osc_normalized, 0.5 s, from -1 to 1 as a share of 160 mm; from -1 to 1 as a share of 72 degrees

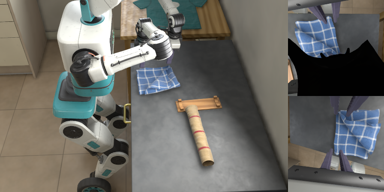R 272 131 839, -8 11 -99, 12 -99 -12, 26. L 415 148 848, -11 11 -99, -11 99 12, 26. Base. Camera 276 -1199 1962, 0 70 -72, 100 -2 -1

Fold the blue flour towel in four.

[-0.001, 0.010, 0.110, 0.000, 0.000, 0.000, 0.59, 0.002, 0.011, 0.110, 0.002, 0.006, 0.000, 0.59, 0.000, 0.000, 0.000]
